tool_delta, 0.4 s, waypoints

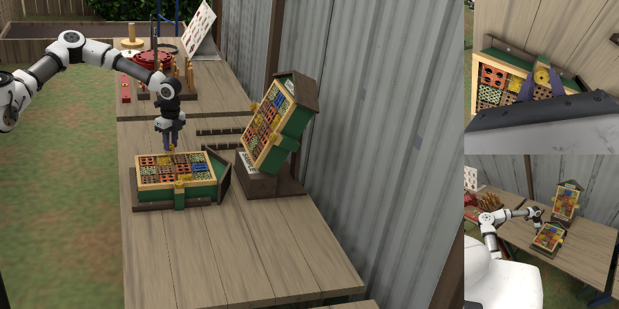R -174 860 1511, 0 100 1, 62 -1 79, 29. Base. Camera 1730, 3 51 86, 100 -6 0

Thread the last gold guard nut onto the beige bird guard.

R500500506500499500489 B500500500
